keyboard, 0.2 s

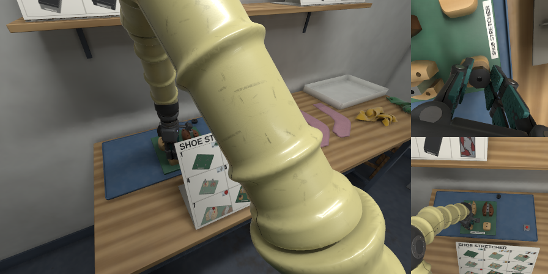R -137 561 583, -1 100 0, -6 0 -100, 31. Base. Head -31 39. Camera 638, 0 63 77, 100 0 0

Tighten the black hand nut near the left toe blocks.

> e2 x30
